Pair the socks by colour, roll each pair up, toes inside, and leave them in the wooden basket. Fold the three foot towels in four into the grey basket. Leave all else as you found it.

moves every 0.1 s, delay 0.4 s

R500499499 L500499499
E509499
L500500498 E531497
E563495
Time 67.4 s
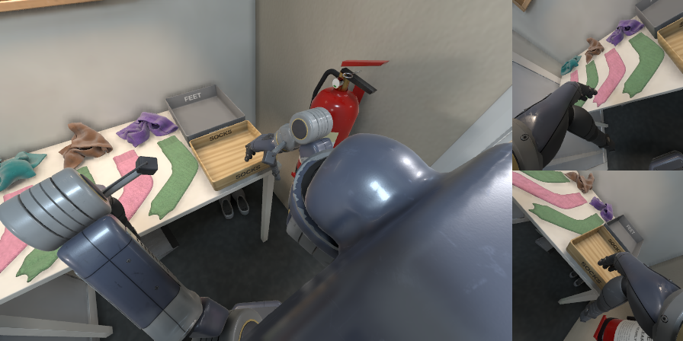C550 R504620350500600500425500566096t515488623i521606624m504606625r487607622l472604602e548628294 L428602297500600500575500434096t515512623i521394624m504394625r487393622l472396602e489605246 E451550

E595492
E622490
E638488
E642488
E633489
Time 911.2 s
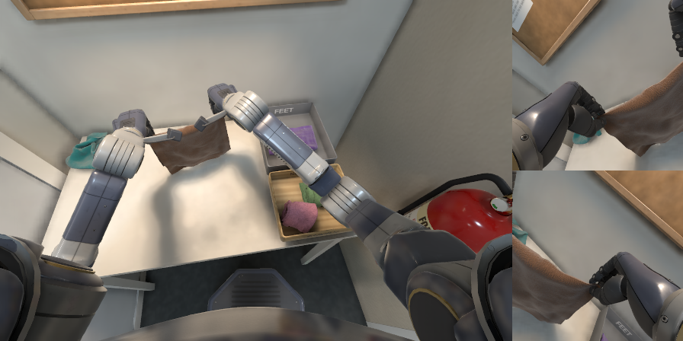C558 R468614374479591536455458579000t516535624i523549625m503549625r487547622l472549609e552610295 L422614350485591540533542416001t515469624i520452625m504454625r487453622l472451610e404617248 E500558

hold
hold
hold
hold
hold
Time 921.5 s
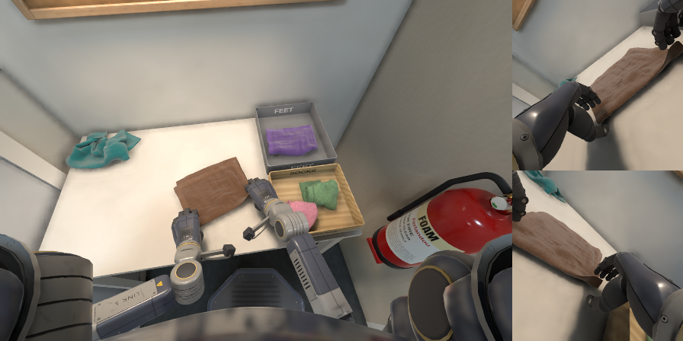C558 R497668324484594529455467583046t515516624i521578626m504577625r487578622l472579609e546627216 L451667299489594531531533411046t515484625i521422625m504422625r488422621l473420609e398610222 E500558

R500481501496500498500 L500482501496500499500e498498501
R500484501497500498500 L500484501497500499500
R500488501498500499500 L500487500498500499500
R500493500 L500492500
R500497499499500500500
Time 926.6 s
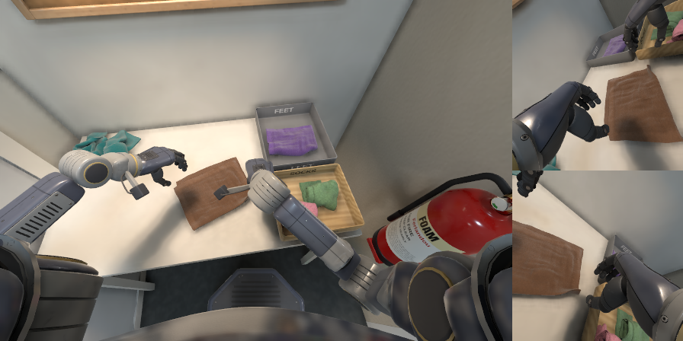C558 R497645327498599510485490598046t515516624i521578626m504577625r487578622l472579609e561630256 L437636328507599509441511420046t515484625i521422625m504422625r488422621l473420609e378585237 E500558

L504503496502501500500e508515492
L504503497503501500500e511517491
L506502497504502501500e513520490
L507502497505502501500e515522490
L507502498505502501500e518524489
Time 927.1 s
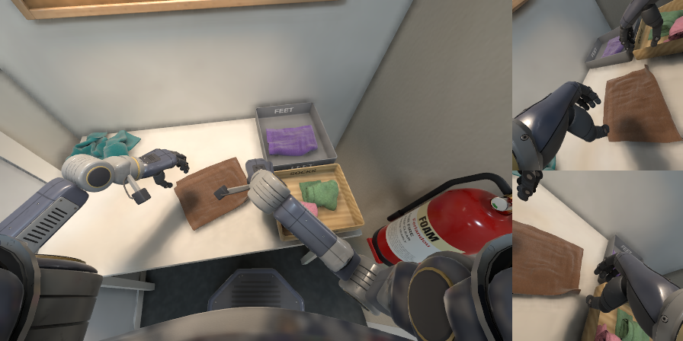C558 R497645327498599510485490598046t515516624i521578626m504577625r487578622l472579609e561630255 L439637327506599511439513421046t515484625i521422625m504422625r488422621l473420609e380590235 E500558

L507501499506502501500e522525489
L507499501507501501500e524525490
L507497502507501502500e527526491
L507495503508501502500e531527493
L507494505509500502500e535527494
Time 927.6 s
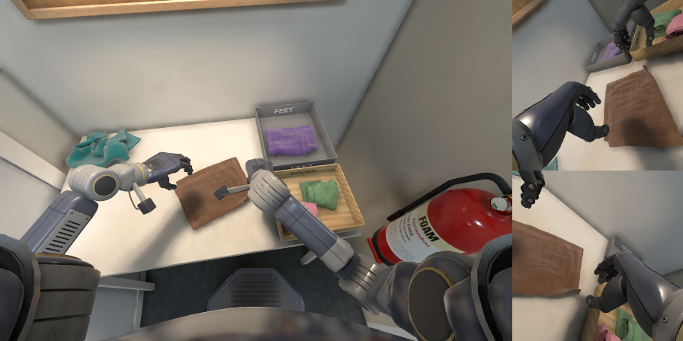C558 R497645327498599510485490598046t515516624i521578626m504577625r487578622l472579609e561630255 L441639327506598519437518425046t515484625i521422625m504422625r488422621l473420609e388601229 E500558

L507494506508500503500e538526497
L507493507508500503500e541524499
L508495506507499501500e544523501
L513499505504499499500e546521504
L521504505501501496500e548518508
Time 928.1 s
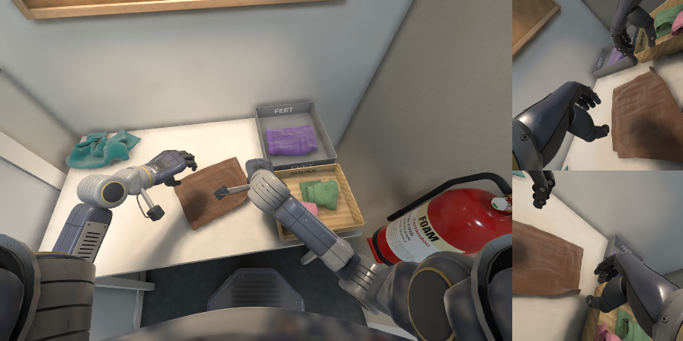C558 R497645327498599510485490598046t515516624i521578626m504577625r487578622l472579609e561630256 L445637330503594534435527429046t515484625i521422625m504422625r488422621l473420609e404615224 E500558

L532508504498503492500e546514511
L541509504496506488500e540510514
L545507504495508487500e534507517
L546502505496509488500e528505519
L544497507497510488500e523504522
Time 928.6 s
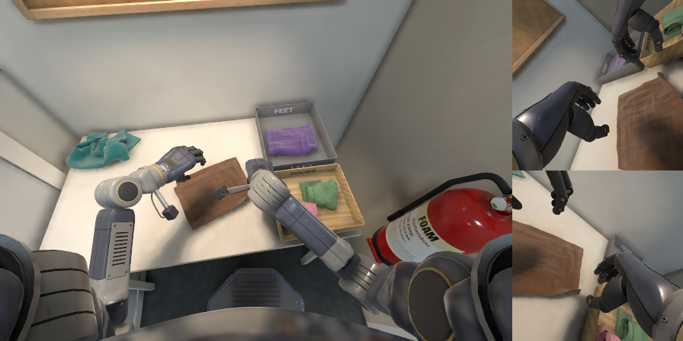C558 R497645327498599510485490598046t515516624i521578626m504577625r487578622l472579609e561630256 L453637334505591541436534432046t515484625i521422625m504422625r488422621l473420609e428627225 E500558

L541492509499511490500e519503525
L537488510500511492500e515502527
L531486512501511494500e510500530
L526485512502512496500e505499531
L519485512503511498500e500497531
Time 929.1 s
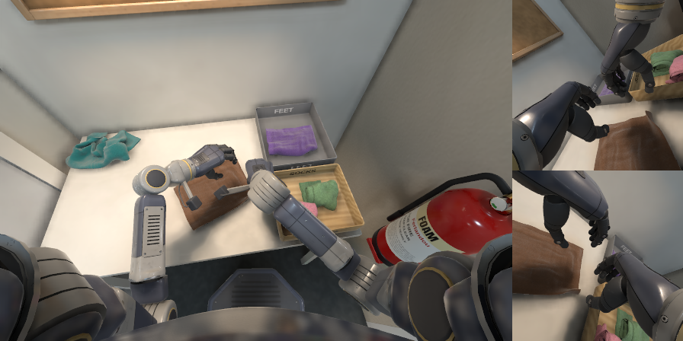C558 R497645327498599510485490598046t515516624i521578626m504577625r487578622l472579609e561630255 L478639337532589531434545440046t515484625i521422625m504422625r488422621l473420609e446631235 E500558

L513486512503511500500e496496531
L508488512502510502500e491495531
L502492511502509504500e487494529
L497496510502509506500e484493527
L492499509501509507500e481492525
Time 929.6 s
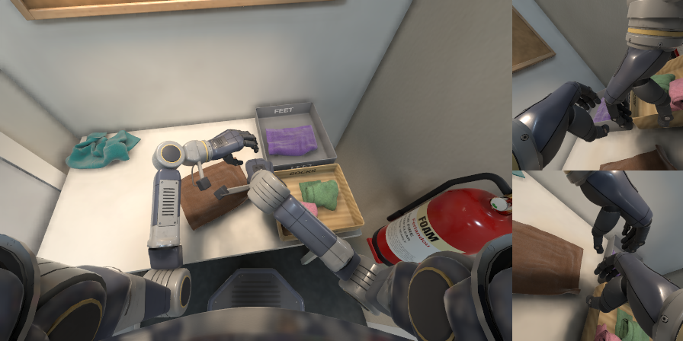C558 R497645327498599510485490598046t515516624i521578626m504577625r487578622l472579609e560630255 L492631344545586526426552456046t515484625i521422625m504422625r488422621l473420609e450631251 E500558

L486502507500507508500e478491522
L482505506500506509500e477491518
L479508504499506510500e476490516
L476510503498505510500e475489514
L474511502497504510500e475489511
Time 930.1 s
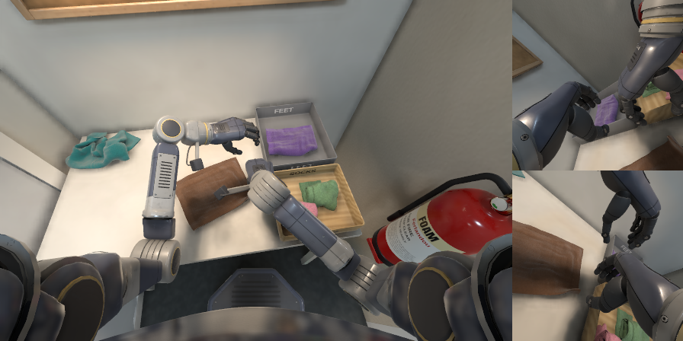C558 R497645327498599510485490598046t515516624i521578626m504577625r487578622l472579609e560630255 L491628350540590520415544472046t515484625i521422625m504422625r488422621l473420609e442628266 E500558

L472512500496503509500e476490508
L472512498496502509500e477490506
L472512497496502509500e479490504
L473511496496501508500e481490503
L475510496496501507500e483491502
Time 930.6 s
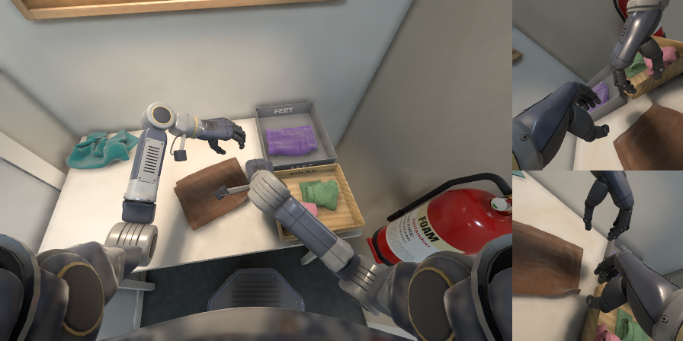C558 R497645327498599510485490598046t515516624i521578626m504577625r487578622l472579609e561630255 L477634352524596513406526479046t515484625i521422625m504422625r488422621l473420609e429622274 E500558

L478509496496501506500e485492502
L481508496497500505500e487494501
L485506496497500504500e490495500
L489504496498500503500e493496500
L493502497499500502500e495497500
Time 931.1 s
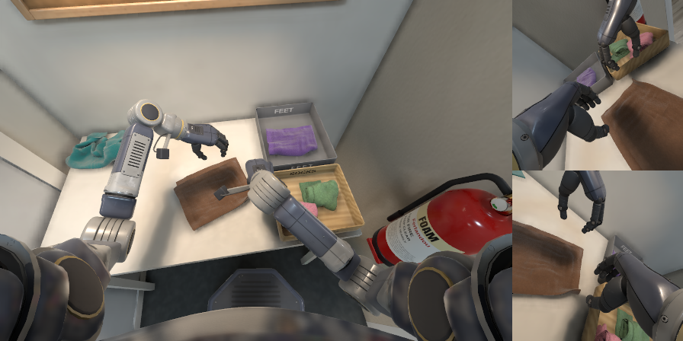C558 R497645327498599510485490598046t515516624i521578626m504577625r487578622l472579609e561630255 L463641351511599506403512480046t515484625i521422625m504422625r488422621l473420609e418617275 E500558

L497500498
L500500499500500501500
hold
L501499499
hold
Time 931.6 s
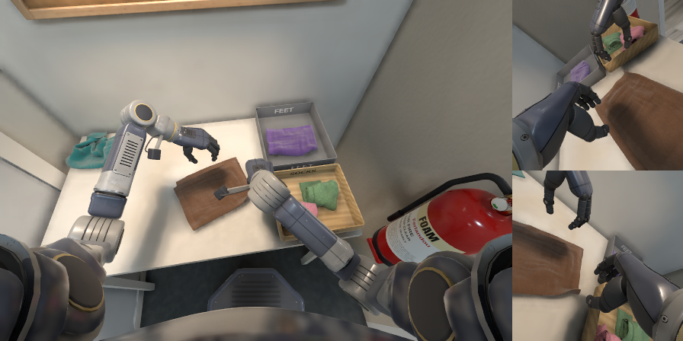C558 R497645327498599510485490598046t515516624i521578626m504577625r487578622l472579609e561630255 L455644349504600501402504480046t515484625i521422625m504422625r488422621l473420609e413615275 E500558

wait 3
L501499498
hold
hold
L500499499
hold
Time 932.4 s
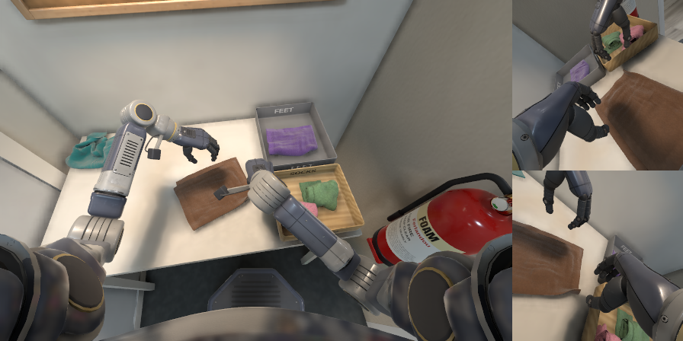C558 R497645327498599510485490598046t515516624i521578626m504577625r487578622l472579609e561630255 L455644349503600501402504480046t515484625i521422625m504422625r488422621l473420609e413615275 E500558

R498500498500502500500 L501500499
R496500497500504500500 L502502499
R493501496500506500500 L503503499
R491503496499508500500 L503504499
R490504495499510500500 L503505499
R489503495500510500500 L503506499500499500500
R488504495500510500500 L503506499
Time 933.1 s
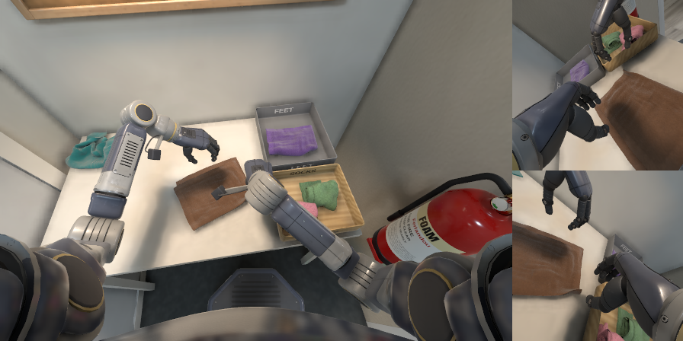C558 R496645327499599510488490599046t515516624i521578626m504577625r487578622l472579609e561630257 L455644349503600501402503480046t515484625i521422625m504422625r488422621l473420609e413615274 E500558

R489505495499511500500 L503506499
R489506495499511500500 L503507499
R489506495499510501500 L502508499
R489506495499510501500 L502507499
R489507495499510500500 L502507499500499500500
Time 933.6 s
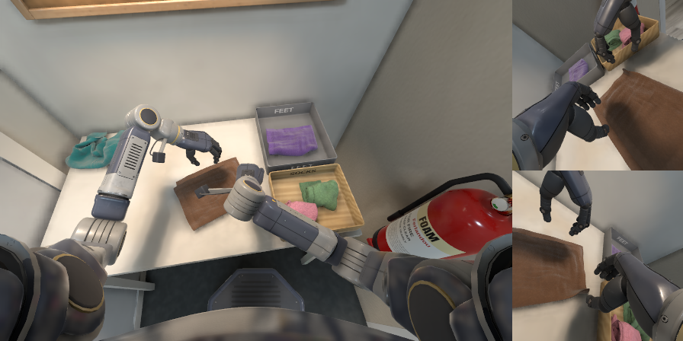C558 R490647324500600509506491599046t515516624i521578626m504577625r487578622l472579609e557628266 L456647349503600501402503479046t515484625i521422625m504422625r488422621l473420609e414616274 E500558

R490507496499510500500 L501508498
R490507496500510500500 L501508498
R489508495500510500500 L501508499
R488509495499510501500 L501508499
R487510496499510501500 L501509499
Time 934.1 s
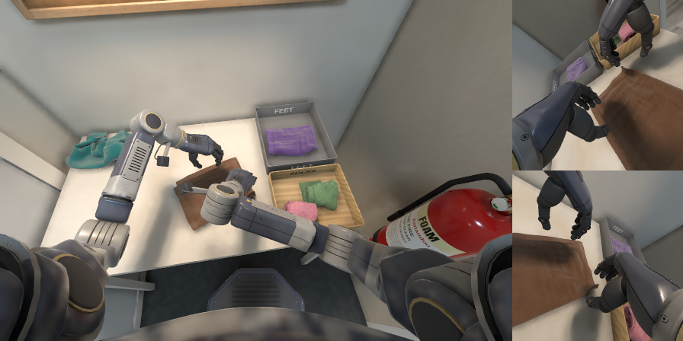C558 R484651322502600507526493596046t515516624i521578626m504577625r487578622l472579609e549625274 L457652349503600501402503478046t515484625i521422625m504422625r488422621l473420609e415617273 E500558

R487511496499510500500 L501509499
R488512496499510501500 L501510499
R490512496499510501500 L501510499
R493513497499510501500 L501511499
R496513498499510501500 L501512499
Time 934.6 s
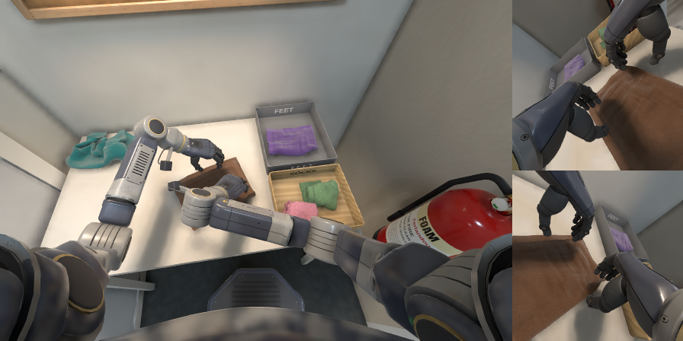C558 R477656320502600505544494590046t515516624i521578626m504577625r487578622l472579609e539622277 L457657348504600500402504478046t515484625i521422625m504422625r488422621l473420609e417618272 E500558

R498514499 L501513499
R500515499500502500500 L501514499
R502515499 L501514499
R501514499 L501514499
R501512499 L501512499
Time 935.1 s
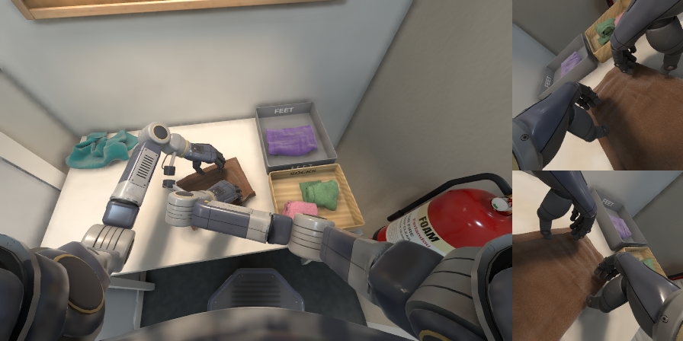C558 R472663319502600503561497579046t515516624i521578626m504577625r487578622l472579609e530619278 L457663348504600501402504478046t515484625i521422625m504422625r488422621l473420609e418619271 E500558

R501509499 L501509499
R501505499 L501505499
hold
Ri500499500 Lm501500500
hold
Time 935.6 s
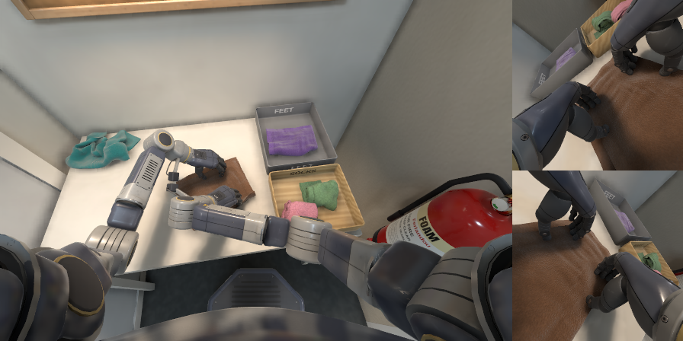C558 R471671319502600503562496578046t515516624i521578626m504577625r487578622l472579609e529619277 L457671348504600500402504478046t515484625i521422625m504422625r488422621l473420609e420620270 E500558

Rt500503501i500496500m500497501r500496500l500496500 Lt500496500i500503500m500503500r500503500l500503500
Rt500504501i500494500m500496501r500495500l500495500 Lt500495500i500505500m500505500r500505500l500505500
Rt500505500m500495500r500494500l500495500 Ll500505500
Rt501506500i500494500m500494500r500494500l500495500 Lt500495500i500505500m500505500r500505500l500505500
Ri500494500m500494500r500494500l500495500 Lt500495500i500505500m500505500r500504500l500505500
Ri500494500m500495500r500494500l500495500 Lt500495500i500505500m500505500r500504500l500505500
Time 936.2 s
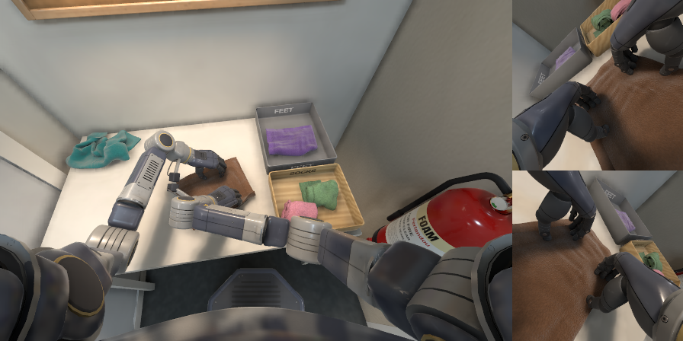C558 R471672319502600503562497578045t515517624i521577626m504577625r487577622l472579609e529619277 L457672349503600501402503478046t515484624i521423625m504423625r488423621l473421609e419620271 E500558

Rt501506500i500493500m500494500r500494500l500495500 Lt500494500i500505500m500505500r500504500l500505500
Rt501507500i500493500m500494500r500494500l500495500 Lt500494500i500505500m500505500r500504500l500505500
Rt501508499i500492499m500494499r500494500l500495500 Lt500493500i500506500m500505500r500504500l500505500
Rt501508499i500492499m500494499r500494499l500495500 Lt500493500i500506500m500505500r500504500l500505500
Rt501508499i500492499m500494499r500494499l500495500 Lt500492500i500506500m500505500r500504500l500505500
